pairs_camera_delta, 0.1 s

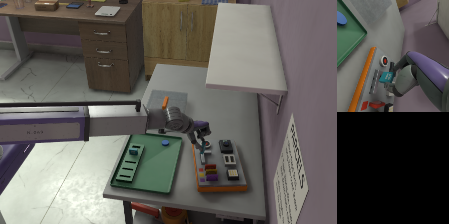R 138 127 1341, 45 82 36, 40 -55 73, 12, tips 16 20 122, 16 62 122, 7 33 70, -8 28 64, -16 31 56. Base. Camera 997, 0 -80 -59

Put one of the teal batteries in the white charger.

position x=+36 y=+2 z=-9 rotation rx=+0.1 ry=-8.1 rz=-5.9 grip=-12 thumb thumb_x=+4 thumb_y=+37 thumb_z=-15 index index_x=+7 index_y=-35 index_z=-15 middle middle_x=+0 middle_y=+0 middle_z=+0 ring ring_x=+0 ring_y=+0 ring_z=-1 little little_x=+1 little_y=+0 little_z=+1 | base forward=+0 left=+0 turn_left=+0.0
